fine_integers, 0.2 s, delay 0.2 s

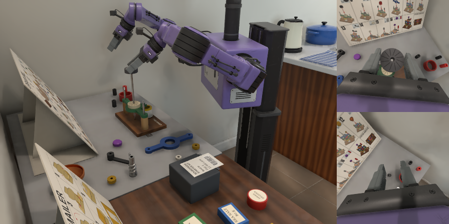R 549 -264 296, 57 -23 -79, -38 -93 0, 37. L 473 -9 266, 76 -10 -64, -12 -99 1, 55. Base. Camera 489 1142 613, -13 -89 -44, -99 16 -2
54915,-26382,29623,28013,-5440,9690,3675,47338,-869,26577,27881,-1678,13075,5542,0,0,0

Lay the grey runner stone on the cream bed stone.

54906,-26361,29632,28011,-5437,9692,3675,47327,-835,25659,27881,-1677,13086,4540,0,-1,1
